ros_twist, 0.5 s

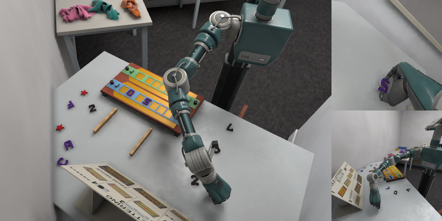R 686 -63 -9, 1 0 -100, 36 93 0, 23, tips 15 20 124, 15 72 125, 6 43 64, -10 41 57, -21 39 52. Base. Camera 1022 -243 886, -60 -8 -79, -21 98 6

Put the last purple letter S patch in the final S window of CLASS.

twist: {linear: {x: -0.086, y: -0.091, z: 0.086}, angular: {x: 0.00, y: 0.00, z: -0.33}}
gripper: {position: 0.008}
thumb: {thumb_x: 0.000, thumb_y: 0.000, thumb_z: 0.000}
index: {index_x: 0.000, index_y: 0.000, index_z: 0.000}
middle: {middle_x: 0.000, middle_y: 0.002, middle_z: -0.003}
ring: {ring_x: -0.002, ring_y: 0.001, ring_z: -0.001}
little: {little_x: -0.001, little_y: 0.002, little_z: -0.001}
cmd_vel: {linear: {x: 0.000, y: 0.000}, angular: {z: 0.000}}
